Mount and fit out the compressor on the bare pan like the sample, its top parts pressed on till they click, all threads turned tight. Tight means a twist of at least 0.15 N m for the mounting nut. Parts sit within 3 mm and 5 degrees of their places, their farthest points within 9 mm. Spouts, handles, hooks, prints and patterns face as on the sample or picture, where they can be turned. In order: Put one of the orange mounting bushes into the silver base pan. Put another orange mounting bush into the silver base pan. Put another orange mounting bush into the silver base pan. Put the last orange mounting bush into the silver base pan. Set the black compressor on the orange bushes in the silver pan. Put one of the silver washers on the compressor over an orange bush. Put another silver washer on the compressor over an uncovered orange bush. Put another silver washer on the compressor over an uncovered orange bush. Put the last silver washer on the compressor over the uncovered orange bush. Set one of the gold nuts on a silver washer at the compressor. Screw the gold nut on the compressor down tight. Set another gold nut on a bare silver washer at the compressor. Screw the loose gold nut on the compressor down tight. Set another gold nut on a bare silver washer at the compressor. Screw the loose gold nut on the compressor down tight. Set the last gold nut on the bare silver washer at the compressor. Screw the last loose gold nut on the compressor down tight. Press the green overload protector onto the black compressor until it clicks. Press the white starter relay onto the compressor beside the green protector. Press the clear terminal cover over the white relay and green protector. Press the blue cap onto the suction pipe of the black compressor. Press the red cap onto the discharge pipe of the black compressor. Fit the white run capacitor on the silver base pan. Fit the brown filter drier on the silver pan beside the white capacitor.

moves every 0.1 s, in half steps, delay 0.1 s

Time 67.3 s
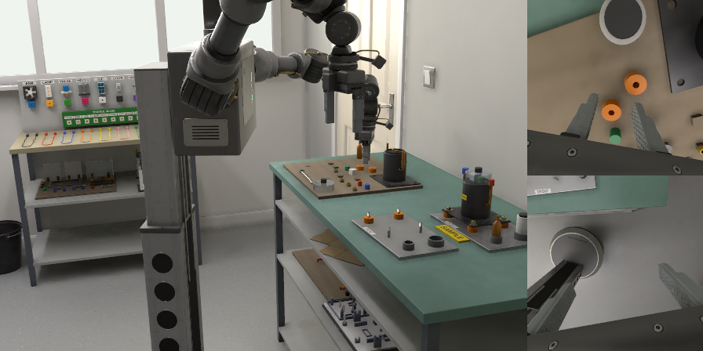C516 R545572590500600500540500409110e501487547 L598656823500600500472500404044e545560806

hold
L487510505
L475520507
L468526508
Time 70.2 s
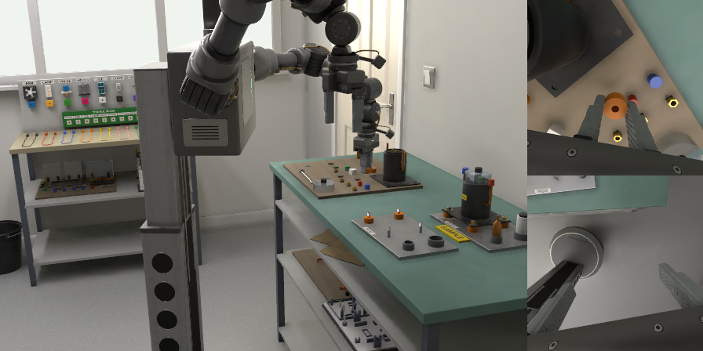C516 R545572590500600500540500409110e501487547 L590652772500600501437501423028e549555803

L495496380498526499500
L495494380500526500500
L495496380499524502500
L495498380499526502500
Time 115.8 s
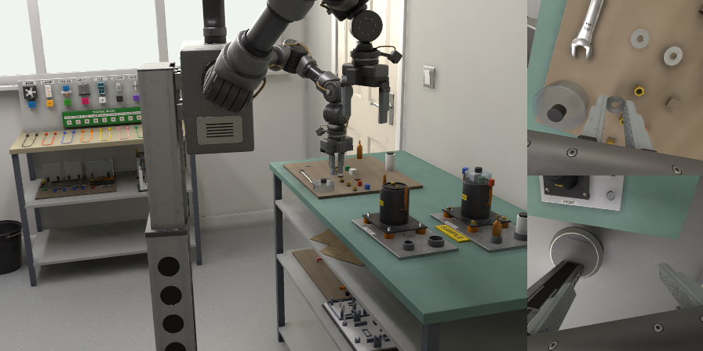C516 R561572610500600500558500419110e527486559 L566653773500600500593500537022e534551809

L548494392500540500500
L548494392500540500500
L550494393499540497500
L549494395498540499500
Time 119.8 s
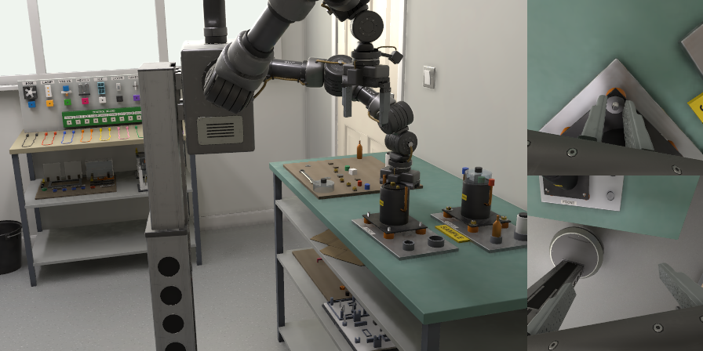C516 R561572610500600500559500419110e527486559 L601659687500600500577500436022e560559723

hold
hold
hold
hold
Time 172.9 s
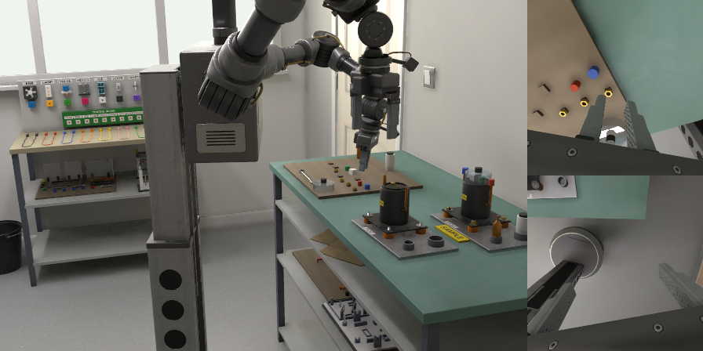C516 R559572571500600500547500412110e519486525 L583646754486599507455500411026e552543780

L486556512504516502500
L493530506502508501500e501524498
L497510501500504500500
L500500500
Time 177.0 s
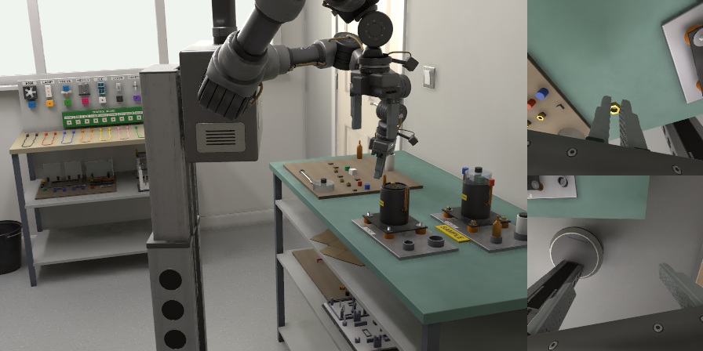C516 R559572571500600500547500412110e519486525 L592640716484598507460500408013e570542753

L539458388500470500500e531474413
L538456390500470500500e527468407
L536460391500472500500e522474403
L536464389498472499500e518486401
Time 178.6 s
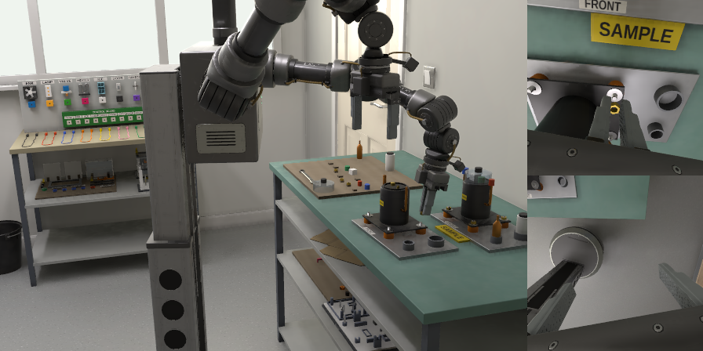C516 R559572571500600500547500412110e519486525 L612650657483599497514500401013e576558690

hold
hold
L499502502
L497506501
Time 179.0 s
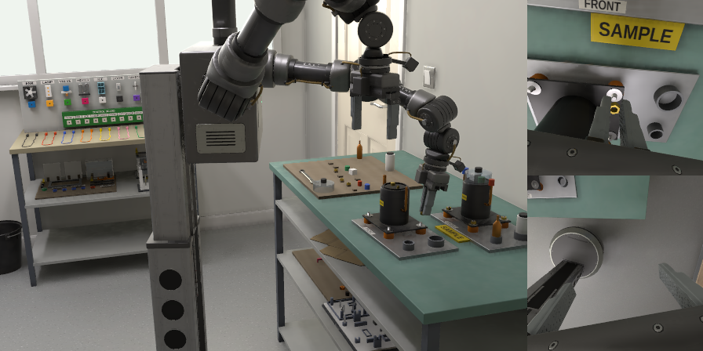C516 R559572571500600500547500412110e519486525 L612650657483598498514500401013e575558690

L496510500
L496512500
L496512500
L498510499
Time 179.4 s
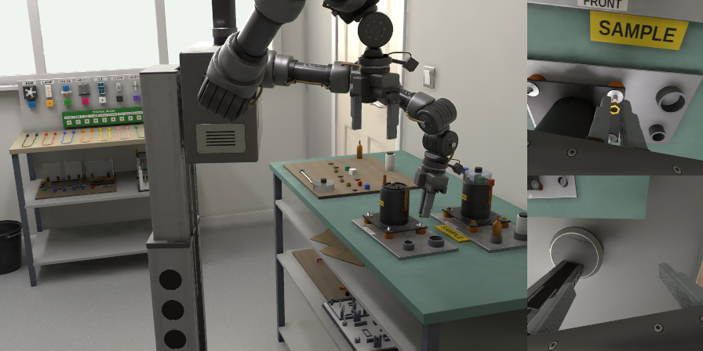C516 R559572571500600500547500412110e519486525 L612653657483598498514500401013e575560690

L498510499
L498510499
L497510501
L497510501
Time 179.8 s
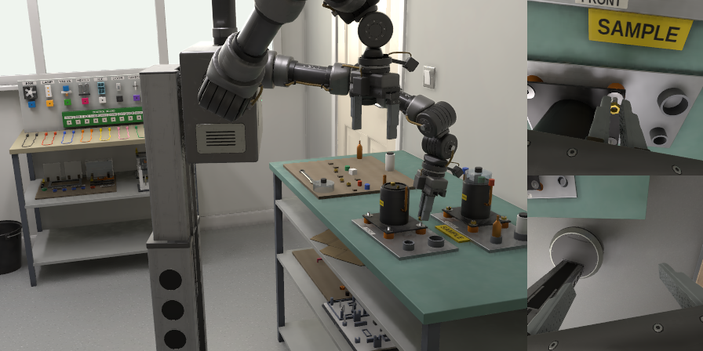C516 R559572571500600500547500412110e519486525 L611655657483598497514500401013e575561690

L499512502
L500512500
L500512500
L500512500
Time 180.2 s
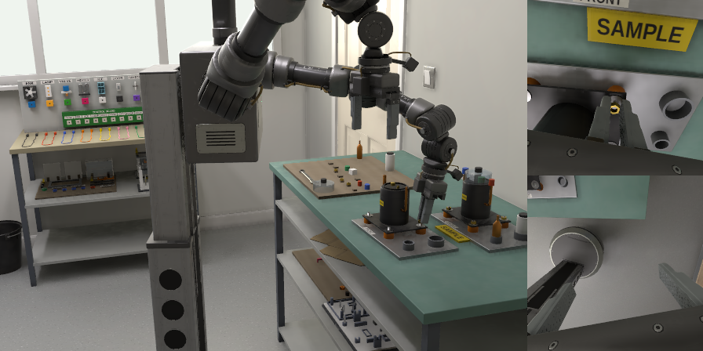C516 R559572571500600500547500412110e519486525 L611657657483598497514500401013e575563689

L500510500
L500500500
hold
hold
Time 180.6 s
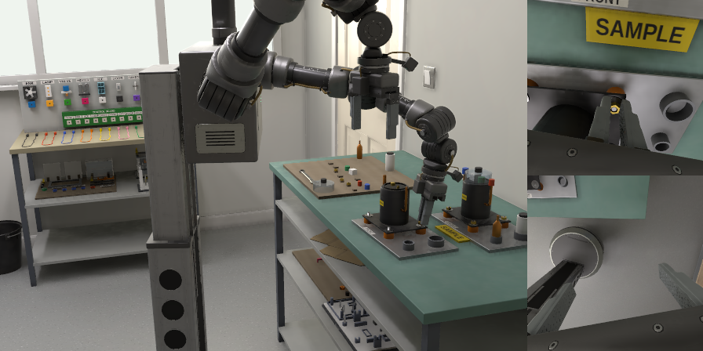C516 R559572571500600500547500412110e519486525 L611657657483599498514500401013e574564688

hold
hold
hold
L500500500500534500500
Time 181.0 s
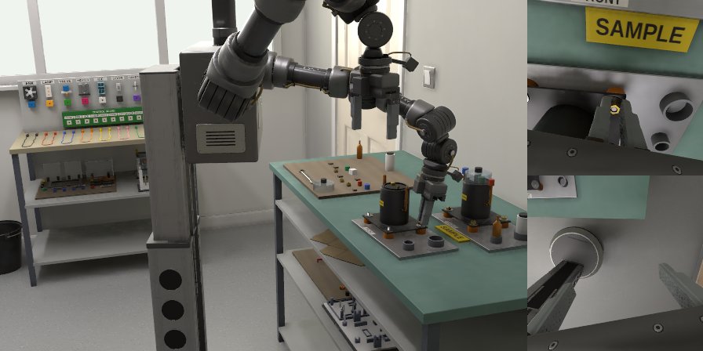C516 R559572571500600500547500412110e519486525 L611657657483598498514500401013e574564689

L499502497500568500500
L499502497500598500500
L497502497500610500500
L497502497500610500500e491494466
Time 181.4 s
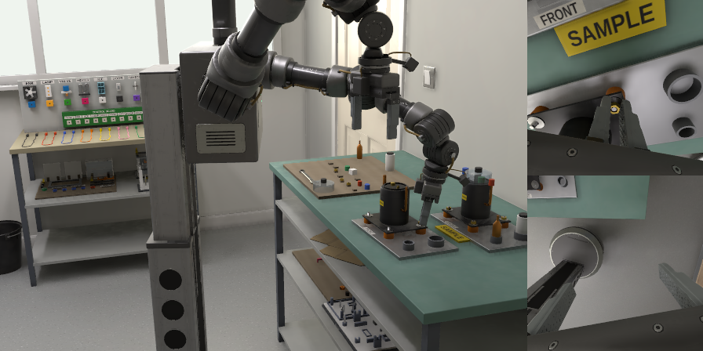C516 R559572571500600500547500412110e519486525 L611657656484598508456500410013e572562680

L496502498500596500514e494498482
L498500499500560500500
L497500501500520500500
L501500503500462500500
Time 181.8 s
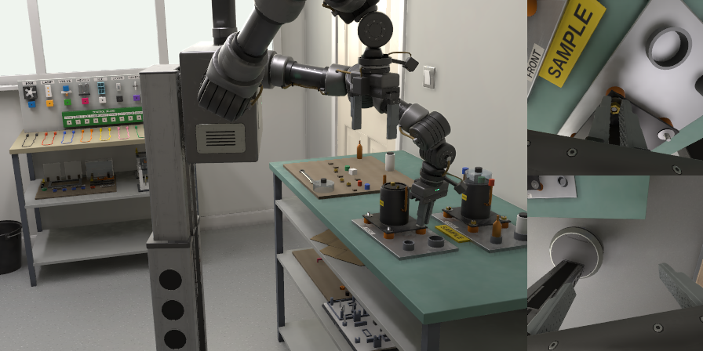C516 R559572571500600500547500412110e519486525 L611657656490598514421500439013e571561678

L500500504500414500500
L502500505500386500500e501526513
L501500507500382500500
L500500504500398500500e514510543
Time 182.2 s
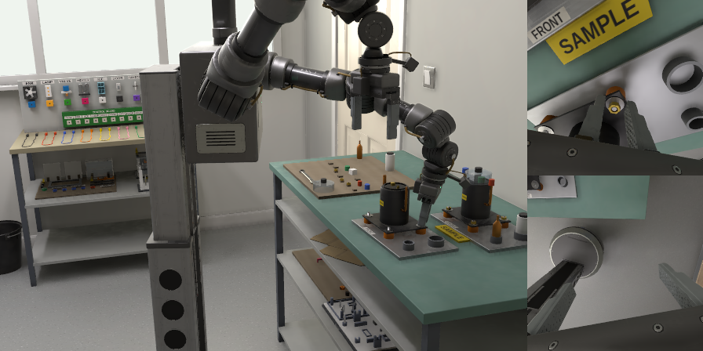C516 R559572571500600500547500412110e519486525 L611657656483598504477500403027e572565681

L500500504500418500483
L501498503500452500500
L500498500500486500500
L497500497500540500500
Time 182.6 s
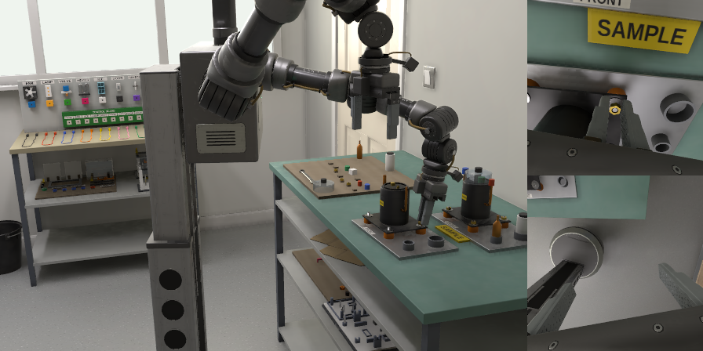C516 R560572571500600500547500412110e519486525 L611657657483598498515500401013e573567687

L497500497500588500500
L497500497500614500500e487482453
L495500496499618502497
L494500498499604502497
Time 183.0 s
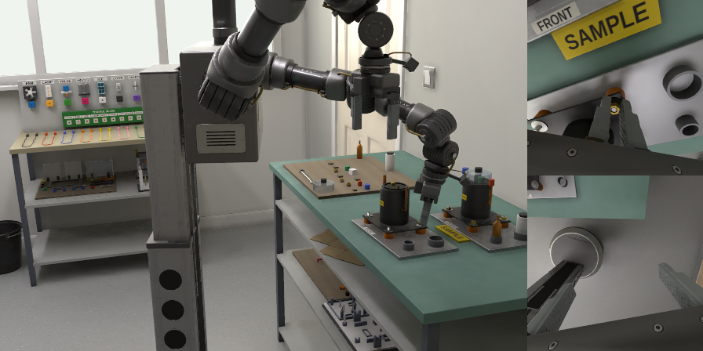C516 R559572571500600500547500412110e519486525 L611657656485599509450500413013e571564679

L496500500500582500514
L496500500500550500500
L497500501502516501500
L501498503500462500500
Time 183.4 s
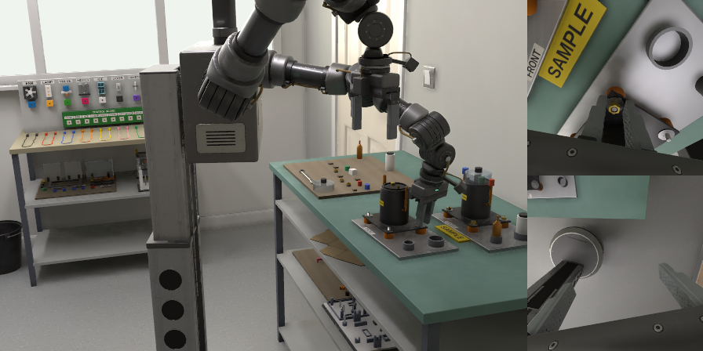C516 R559572571500600500547500412110e519486525 L611657656489598514421500438027e571560678

L503500503500414500500
L504500506500388500500e502528516
L500502504499384502500
L501498507500396500500e517504551
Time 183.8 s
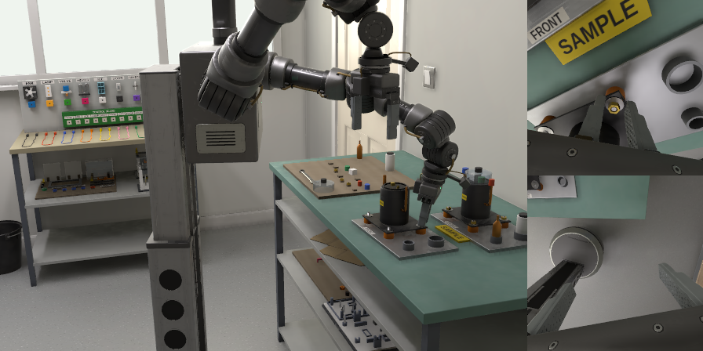C516 R559572571500600500547500412110e519486525 L611657656483598504477500403027e572565681

L498500506500418500483
L499498502500452500500
L500500500500486500500
L500500496500540500500
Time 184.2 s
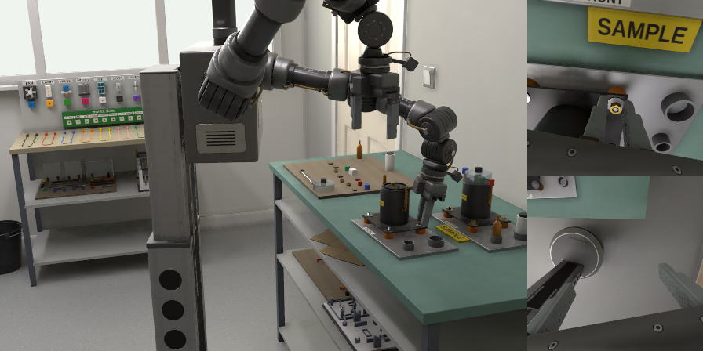C516 R559572571500600500547500412110e519486525 L611658657483598497515500401013e574566687

L501500498500586500500e487486453
L500500496500616500500
L499500497500618500497
L499500497500602500497e493482480
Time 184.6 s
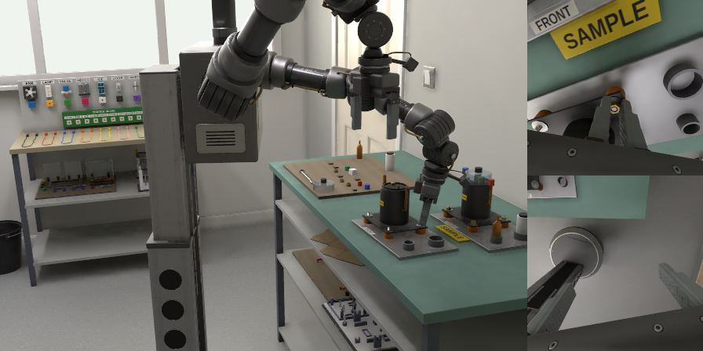C516 R559572571500600500547500412110e519486525 L611658656485598509450500413013e572563679

L499500497500582500513e496490489
L498500499500550500500
L500500500500514500500
L501498503500460500500
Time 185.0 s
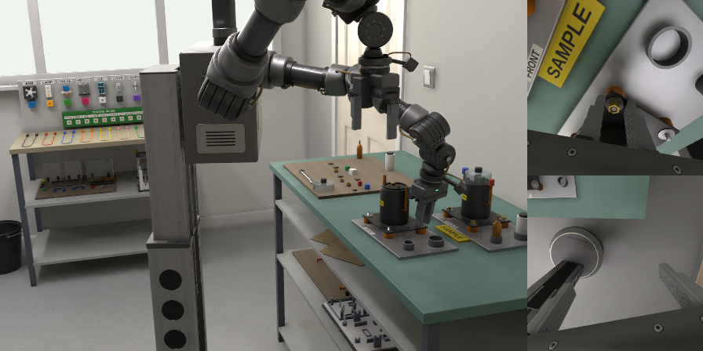C516 R559572571500600500547500412110e519486525 L611658656489598514421500439026e571561678

L501500503500414500500
L502500505500386500500e500528515
L502502505500384500500e512508538
L502500505500398500500
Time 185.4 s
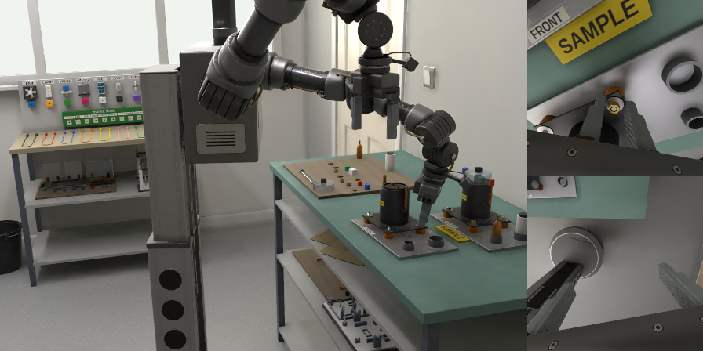C516 R559572571500600500547500412110e519486525 L611658656483598504477500403026e572565681

L500500504500418500483
L498498504500450500500
L499498502500478500500
hold
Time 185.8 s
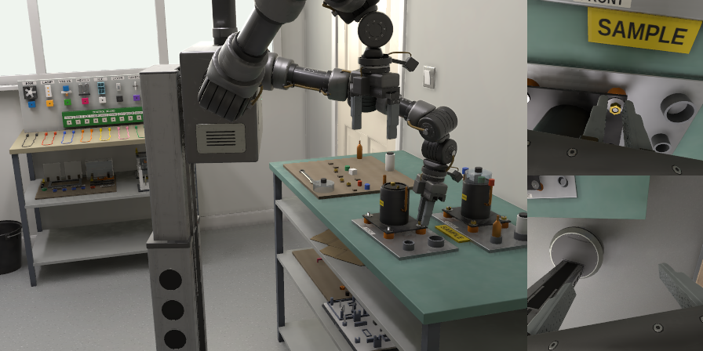C516 R559572571500600500547500412110e519486525 L611657657483598497517500401013e574566688

hold
hold
hold
hold
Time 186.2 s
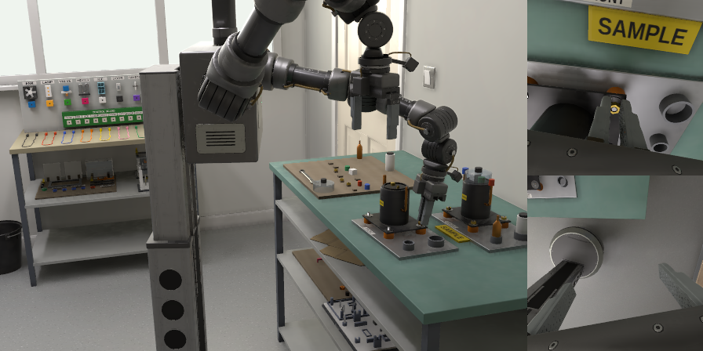C516 R559572571500600500547500412110e519486525 L611657657483598497517500401013e574566688

hold
L498500499500546500500
L499500497500592500500
L497500497500618500500
L497500497500618500500
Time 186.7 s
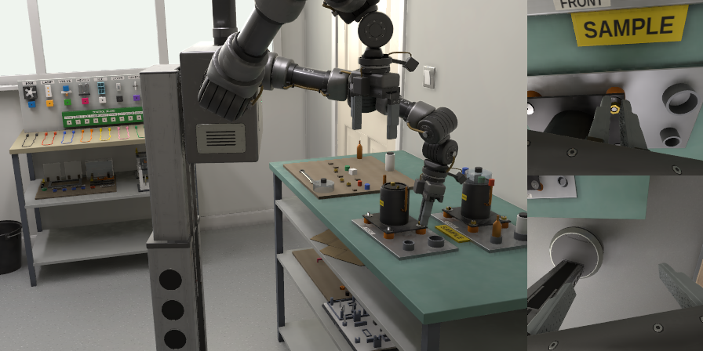C516 R560572571500600500547500412110e519486525 L611657656483598504478500402013e572564681

L496500498500602500500
L496500498500580500514e498488490
L498500499500550500500
L499500502500516500500
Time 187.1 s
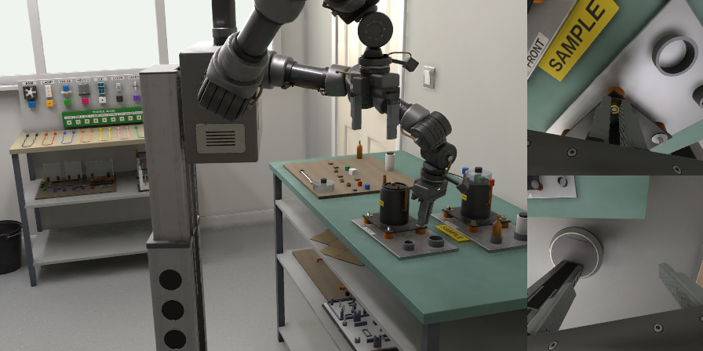C516 R559572571500600500547500412110e519486525 L611658656489598514423500436014e571562678

L501500503500460500500
L501500503500412500500
L501500503500386500500e503522514
L502500505500384500500e516504539
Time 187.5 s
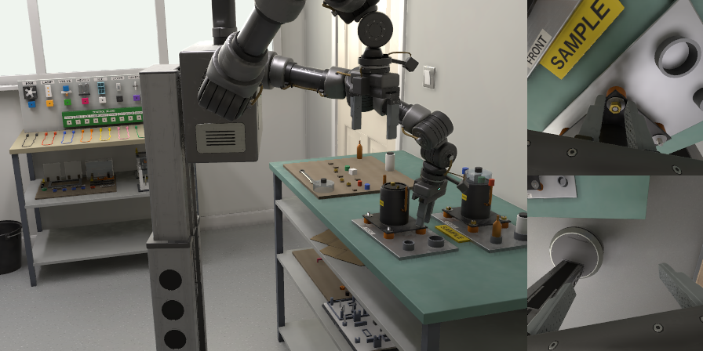C516 R559572571500600500547500412110e519486525 L611658656485598509449500414027e571565679

L502500505500398500500
L500500504500418500483
L499498502500450500500
L499498502500486500500
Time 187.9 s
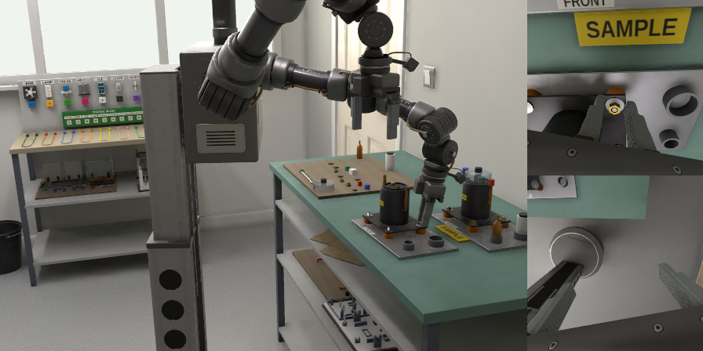C516 R559572571500600500547500412110e519486525 L611658657483598498512500401022e574566687

L497500497500540500500
L497500497500588500500
L497500497500614500500e488482451
L495500496499618502497
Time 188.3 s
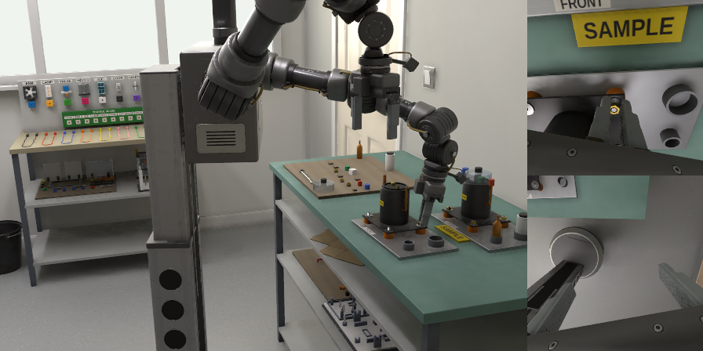C516 R560572571500600500547500412110e519486525 L611658656483599504479500402013e572564681

L494500498499604502497
L496500500500584500514e499488491
L496500500500550500500
L497500501502516501500
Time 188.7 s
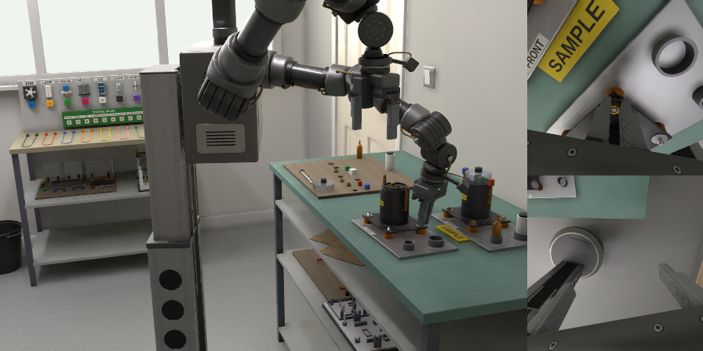C516 R559572571500600500547500412110e519485525 L611658656489599513423500436013e571561678

L498500504502462501500
L503498503500414500500e497526501
L502500505500388500500e505520519
L502500505500384500500
